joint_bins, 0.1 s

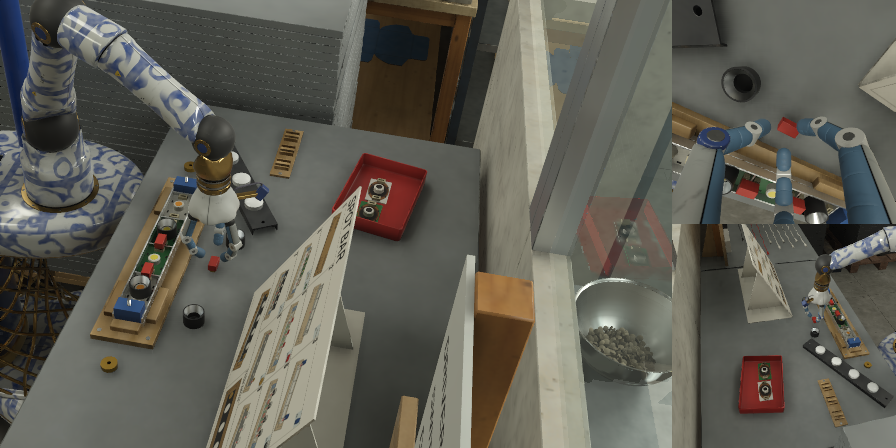R joints 58 21 34 102 -13 61 74, 437 -227 46, 1 0 -100, -7 -100 0, 35, tips 0 -25 146, 22 12 146, -22 13 146. Torso joints 408. Base. Camera 653 -1353 1110, 0 76 -65, 99 8 10

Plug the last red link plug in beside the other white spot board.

127 130 127 129 127 125 129 62 128 128 128 128 128 128 128 128 128 128 128 128 128
